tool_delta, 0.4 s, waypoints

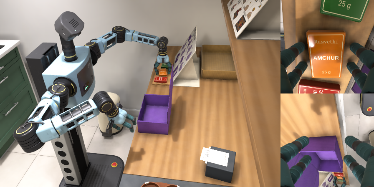R -114 811 898, 31 89 33, -89 16 42, 56, tips 18 -36 131, 19 36 131, -19 37 131, -19 -36 131. L 107 950 1610, 0 100 0, 100 0 -2, 70, tips 19 43 131, 19 -43 131, -19 -43 131, -19 43 131. Base. Camera 1838, -3 58 82, 100 6 0

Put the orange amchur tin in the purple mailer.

R500500500500500500501t500499500i500500500m500501500r500499500 L499500500500500500467t500487500i500512500m500512500r500486500 B500500500
